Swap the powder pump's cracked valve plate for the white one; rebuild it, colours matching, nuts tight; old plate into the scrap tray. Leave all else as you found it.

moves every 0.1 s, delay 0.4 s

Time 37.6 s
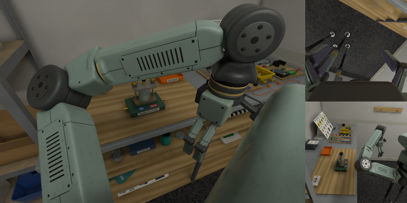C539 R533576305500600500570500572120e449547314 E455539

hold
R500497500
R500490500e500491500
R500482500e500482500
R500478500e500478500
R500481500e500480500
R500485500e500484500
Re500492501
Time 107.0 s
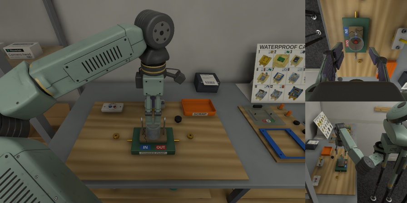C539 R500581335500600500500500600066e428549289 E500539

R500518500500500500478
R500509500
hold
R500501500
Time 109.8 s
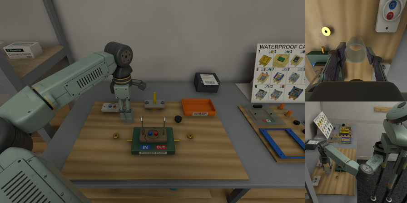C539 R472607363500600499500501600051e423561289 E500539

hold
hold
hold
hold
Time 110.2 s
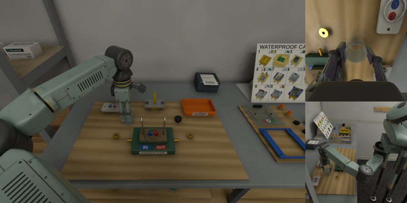C539 R472609363500600500500500600051e423562289 E500539

hold
R500495500
R500487500
R502478499
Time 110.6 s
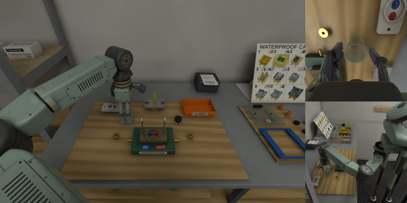C539 R472609363500600500500500600066e423562289 E500539

R506473497500500500503
R515470494500500500503
R526470488500500500503
R535471484
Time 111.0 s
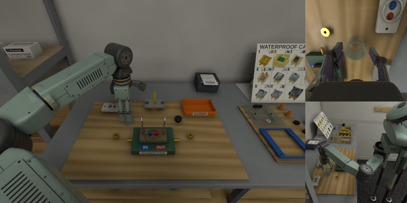C539 R472605363500600500500500600066e423561289 E500539

R538474483
R540476480
R538478475
R529483469
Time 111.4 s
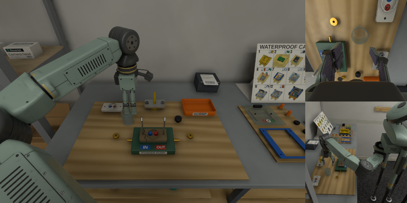C539 R480593359500600500500500600069e426554290 E500539

R519490462
R509496463
R503499471
R500500482
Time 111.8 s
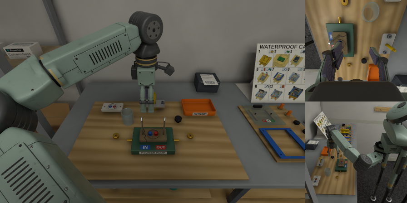C539 R497583350500600500500500600069e431547292 E500539

R499500492
hold
hold
hold
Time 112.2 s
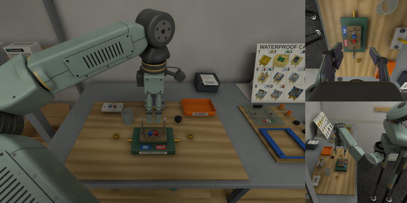C539 R500581336500600501500499600069e429544287 E500539

R500509500
R500520500
R499534501
R500542501
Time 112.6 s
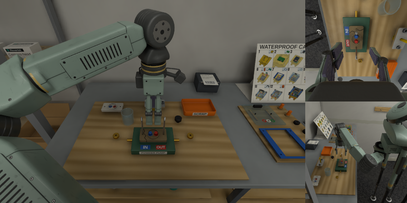C539 R500581335500600500500500600069e428544286 E500539

R500543500
R500539500
R500529500
R500519500500500500477
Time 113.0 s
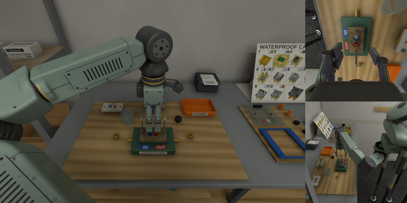C539 R500591335500600500500500600069e427548286 E500539

R499509500
hold
hold
hold
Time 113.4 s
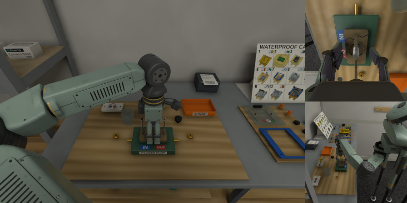C539 R500606335500600500500500600069e424555287 E500539

hold
hold
R500492500
R500483500
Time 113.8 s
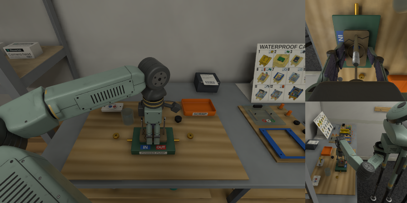C539 R500608335500600500500500600056e424556287 E500539

R500474500
R500466500
R501462500
R500462500
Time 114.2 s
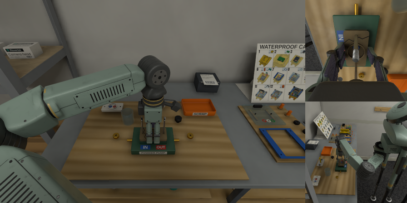C539 R500606335500600500500500600055e424556287 E500539

R500464500
R500466501
R500474508
R500484517
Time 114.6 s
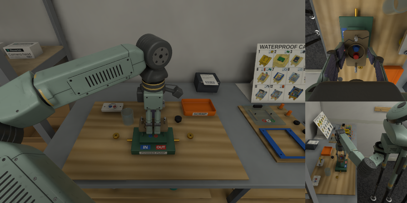C539 R500591335500600500500500600055e426550286 E500539

R500499530
R500509540
R501520542
R500529540
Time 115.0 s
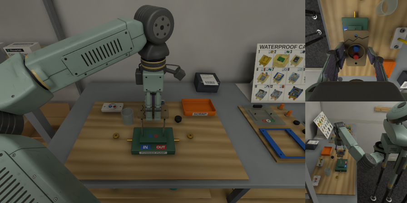C539 R500578337500600500500500600055e429544287 E500539

R500538531
R500545522
R500548514
R500550509
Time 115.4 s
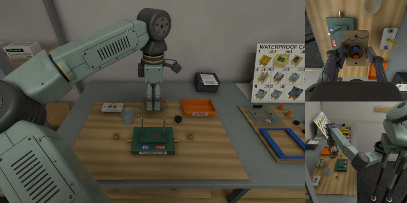C539 R500583353500600499500501600055e434545296 E500539

R500545504
R500538501
R500525500
R500516500
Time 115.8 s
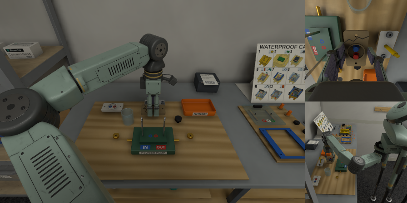C539 R500602362500600499500501600055e435554302 E500539

R500507500
hold
hold
R500500500500500500513
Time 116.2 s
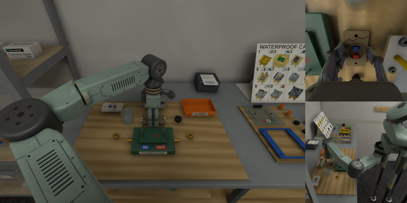C539 R500617363500600500500500600055e433562303 E500539

hold
hold
hold
hold
hold
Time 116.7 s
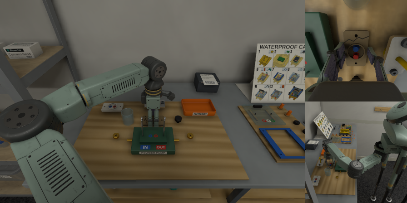C539 R500618363500600500500500600056e433563303 E500539

R500495500
R500485500
R495474502
R485466506
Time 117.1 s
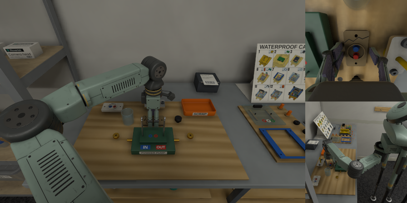C539 R500618363500600500500500600068e433563303 E500539

R472467512
R460473517
R451480520
R449486520
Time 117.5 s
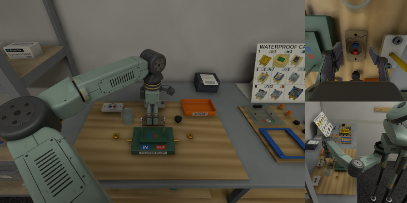C539 R498610364500600500500500600068e433560302 E500539

R447489521
R447492522
R449497521
R449504521
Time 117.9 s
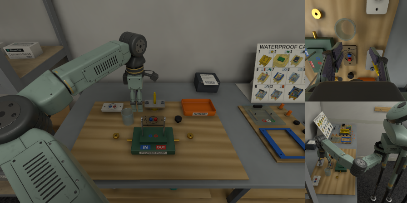C539 R481599371501600499500501600068e431556298 E500539

R458511517
R475518511
R489516506
R496509502
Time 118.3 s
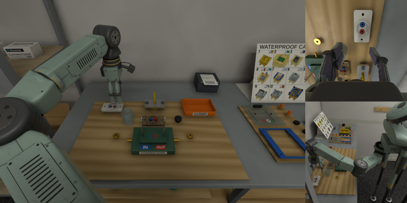C539 R458596380501600499500501600068e430556297 E500539

hold
R501500500
hold
R502504500
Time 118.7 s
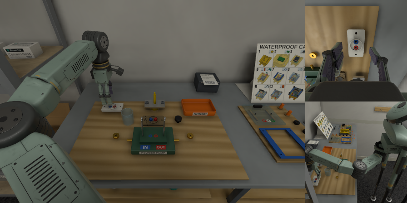C539 R448602384501600499500501600068e430560298 E500539

R504511500
R504519500
R503525499
R502526499
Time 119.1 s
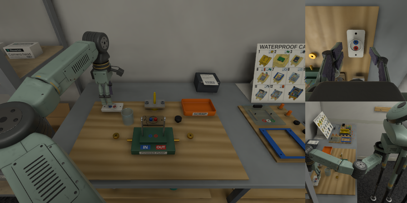C539 R448603384500600500500500600068e430560298 E500539

R501520500
R500511500501500500478
R500505500
hold
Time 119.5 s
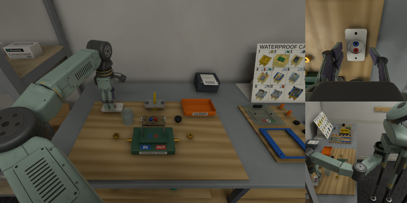C539 R450611384500600500500500600068e428563298 E500539

hold
hold
R500500500
hold
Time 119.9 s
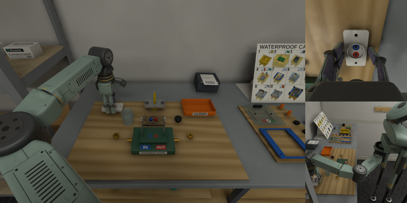C539 R450616384500600500500500600060e427566297 E500539

hold
R501491500
R503481498
R511471492
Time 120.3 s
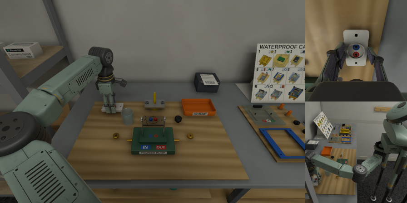C539 R450616384500600500500500600055e427566297 E500539

R521466486
R530467480
R535471476
R538475474
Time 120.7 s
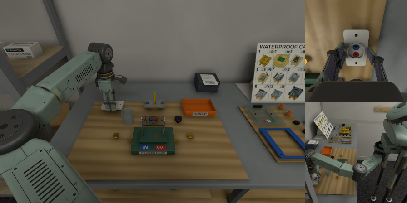C539 R451611383500600500500500600055e428564297 E500539

R539478474
R540479473
R541479472
R541480472
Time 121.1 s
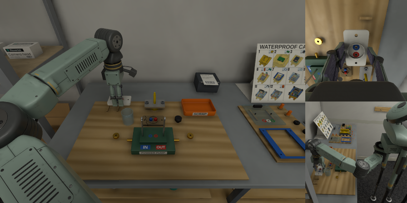C539 R465597374499600501500499600055e428557294 E500539

R541480472
R540481470
R536483467
R525488461
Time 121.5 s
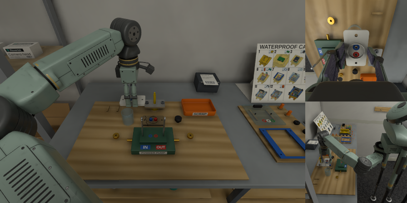C539 R482588363499600501500499600055e429551292 E500539

R514493458
R506496463
R502499475
R500500487
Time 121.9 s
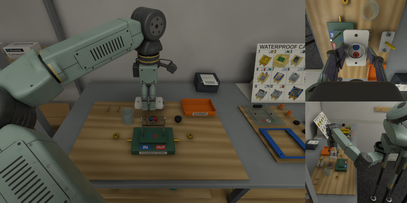C539 R497581349499600501500499600055e432544292 E500539

R500500496
hold
hold
R500505500
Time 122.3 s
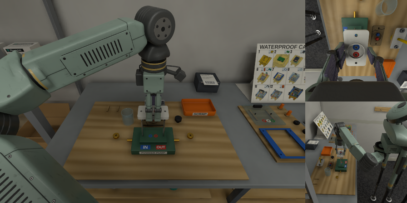C539 R500579335500600501500499600055e429542285 E500539

R500510500
R500511500
R500512500e498503499
R500517500e497504499
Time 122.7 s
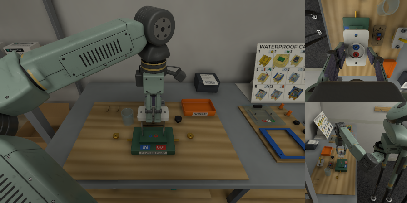C539 R500579335500600500500500600055e429542285 E500539

R500524501
R500531500
R500536500
R500535500
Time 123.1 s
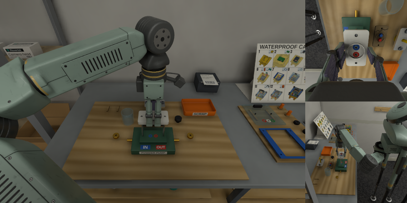C539 R500585335500600500500500600055e428544285 E500539

R500531500
R500523500
R500514500
R500506500
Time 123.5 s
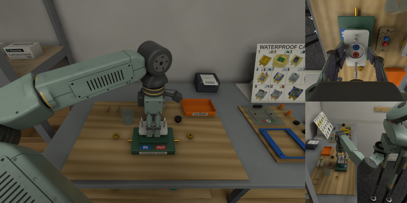C539 R500599335500600500500500600055e426549286 E500539

hold
hold
R500501500500500500513
hold
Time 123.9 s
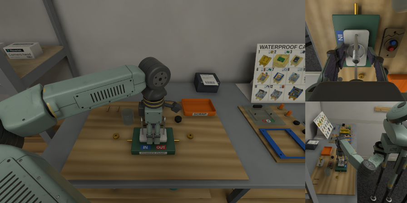C539 R500608335500600500500500600055e424554286 E500539

hold
hold
hold
hold
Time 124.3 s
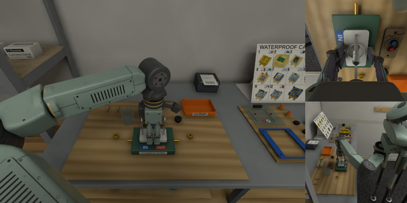C539 R500608335500600500500500600059e424554286 E500539

R500494500500500500460
R500484500500500500460
R500470501500499500460
R500456503500497500460
R501450508499495500466
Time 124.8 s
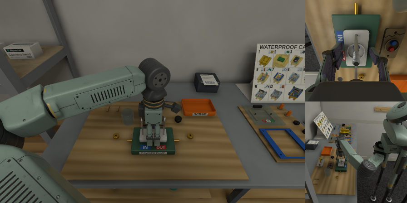C539 R500608335500600500500500600068e424554286 E500539

R502450516499495500500
R503461527500495500500
R504481538500495500500
R504504545500495501500
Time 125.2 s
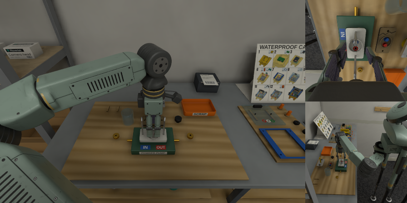C539 R500596336500600500498500600046e426549286 E500539

R504525545500495501500
R504540537501494500500
R502548525501495500500
R501547514501496500500
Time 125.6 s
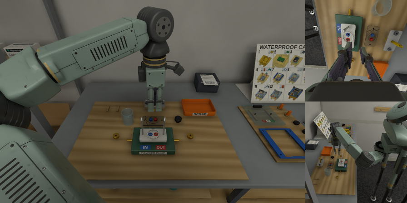C539 R501580346500600500490501600020e433541291 E500539

R501538506501497500500
R501523502501498500500
R500510500501499500500
hold
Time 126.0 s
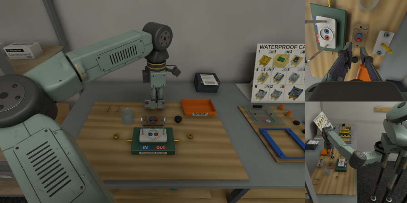C539 R503594362500600499483501598020e438547301 E500539

hold
hold
hold
R500510500
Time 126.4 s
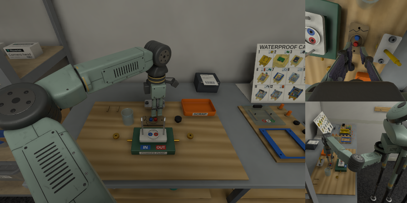C539 R503605363500600500479500598020e437552302 E500539

R500520500
R500522500
R500518500500500500486
R500510500
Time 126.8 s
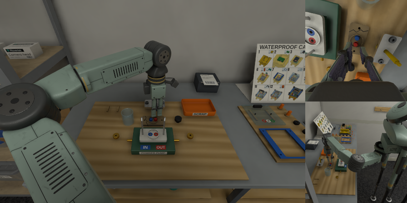C539 R503606363500600500479500598020e436552302 E500539

R501504500
hold
hold
hold
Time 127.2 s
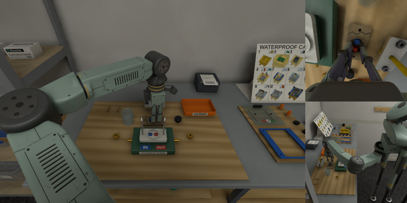C539 R503614363500600500479500598018e436555303 E500539

hold
R500492500
R499482498
R497472491
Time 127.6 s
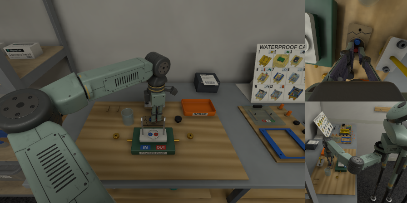C539 R503614363500600500479500598010e436556303 E500539

R495466481
R494471468
R493479458
R495488455
